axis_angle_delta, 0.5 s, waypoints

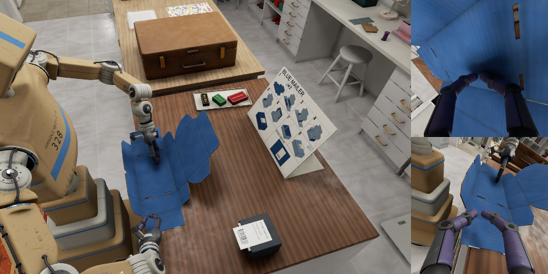R 329 -295 913, 5 91 -42, 93 11 35, 5, tips 0 -11 146, 0 11 146. L 406 -21 881, 7 -56 -82, 27 80 -53, 3, tips 0 9 144, 0 -11 147. Base. Camera 395 -787 1865, 19 64 -75, 96 -28 1

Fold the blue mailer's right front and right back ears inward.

right position: 5.2 2.3 -1.3; rotation: 0.01 0.96 -0.28 21.5; gripper: 0.6; thumb: 0.0 0.0 0.0; index: 0.0 0.1 0.0
left position: -0.2 0.2 -0.9; rotation: 0.97 0.05 -0.24 0.5; gripper: 2.6; thumb: 0.0 2.3 0.7; index: 0.0 0.0 0.1
base: 0.1 0.0 0.0
